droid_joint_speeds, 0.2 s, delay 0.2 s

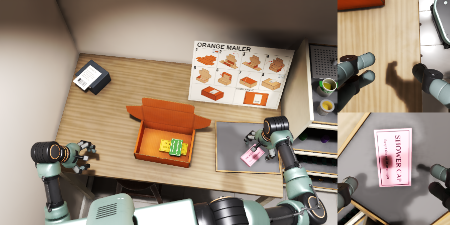R joints -9 56 88 58 -81 -34, 375 -530 81, -2 4 -100, 85 53 0, 84, tips 0 -51 145, 12 50 147, -12 50 147. L joints 2 3 120 28 -111 -13, 429 155 179, 13 -39 -91, -88 37 -29, 43, tips 0 31 145, 12 -29 147, -12 -30 146. Torso joints 821. Base. Camera 4 -87 1398, 42 -7 -91, -18 -98 0

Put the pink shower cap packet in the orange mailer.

[0.00, 0.00, -0.01, 0.00, 0.00, -0.01, 0.34, 0.000, 0.000, 0.000, 0.000, 0.000, 0.000, 0.000, 0.000, 0.000, 0.00, -0.01, 0.00, -0.01, -0.01, 0.00, 0.65, 0.000, 0.000, 0.000, 0.000, 0.000, 0.000, 0.000, 0.000, 0.000, 0.000, 0.000, 0.000, 0.00]
